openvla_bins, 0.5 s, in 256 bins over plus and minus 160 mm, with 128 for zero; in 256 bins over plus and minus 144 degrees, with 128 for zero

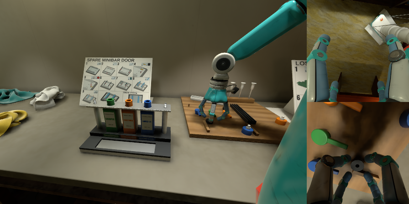R 244 61 504, 1 92 39, -50 35 -79, 39, tips 0 -27 123, 27 0 123, 0 26 123, -27 0 123. L -403 -62 -155, 0 92 39, 70 -28 66, 126, tips 0 73 123, 73 0 123, 0 -73 123, -73 0 123. Base. Head -46 23. Camera 1105, 0 -92 -39

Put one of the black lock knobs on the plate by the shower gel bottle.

128 136 132 128 128 128 69 128 131 128 125 128 128 128 125 128 131 128 129 128 128 128 128 128 128 255 128 128 128 128 128 128 128 128 128 128 128 128 128 128 128 128 128
